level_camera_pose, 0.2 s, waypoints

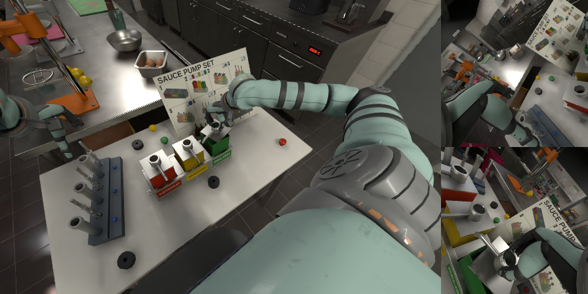R -7 466 450, 3 100 3, -82 0 58, 28, tips 13 14 105, 18 55 106, 4 54 105. L -322 322 260, 0 100 0, 27 0 -96, 81, tips 13 10 103, 18 -89 104, 3 -90 105. Base. Head -36 51. Camera 656, 2 80 60, 100 -3 0
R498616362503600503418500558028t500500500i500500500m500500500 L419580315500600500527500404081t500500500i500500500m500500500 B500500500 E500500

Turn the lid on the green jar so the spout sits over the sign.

R498616362501600503407500536013t500520496i499487496m500492497 L419580315500600500529500404081
